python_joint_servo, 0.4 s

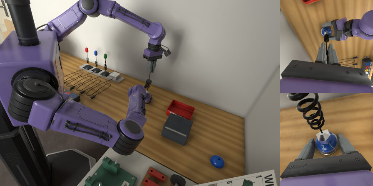R joints 66 27 92 94 26 45 28, 581 52 18, 55 53 -64, 70 -72 0, 71. L joints 134 -4 30 66 5 -85 160, 582 53 217, 0 0 -100, -97 -25 0, 10. Torso joints 666. Base. Camera 194 -675 627, 35 74 -57, 93 -35 11
right.servo_j([1.147, 0.479, 1.597, 1.641, 0.460, 0.781, 0.495])
right.gripper.move(0.071)
left.servo_j([2.334, -0.069, 0.524, 1.147, 0.090, -1.491, 2.784])
left.gripper.move(0.010)
torso.move(0.666)
base.move(0.000, 0.000, 0.000)

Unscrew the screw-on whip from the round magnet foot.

right.servo_j([1.145, 0.479, 1.598, 1.640, 0.459, 0.778, 0.496])
right.gripper.move(0.061)
left.servo_j([2.331, -0.068, 0.528, 1.146, 0.085, -1.492, 2.767])
left.gripper.move(0.020)
